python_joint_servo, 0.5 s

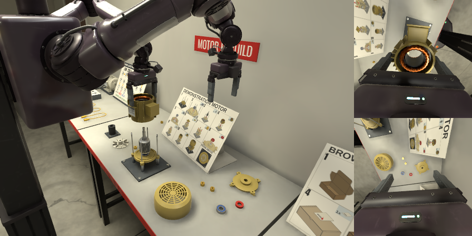R joints 133 40 -135 88 -77 32 50, 537 -301 372, 0 0 -100, 98 -18 0, 110. L joints 120 10 -107 110 -69 23 102, 381 -17 315, 0 1 -100, -100 -5 0, 109. Torso joints 859. Base. Camera -110 -711 635, 64 64 -43, 71 -70 2
right.servo_j([2.319, 0.693, -2.352, 1.539, -1.336, 0.555, 0.871])
right.gripper.move(0.110)
left.servo_j([2.086, 0.181, -1.871, 1.928, -1.208, 0.404, 1.789])
left.gripper.move(0.109)
torso.move(0.859)
base.move(0.000, 0.000, 0.000)

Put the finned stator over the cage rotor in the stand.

right.servo_j([2.319, 0.694, -2.350, 1.545, -1.335, 0.552, 0.877])
left.servo_j([2.072, 0.102, -1.860, 1.924, -1.176, 0.378, 1.722])
left.gripper.move(0.099)
torso.move(0.860)
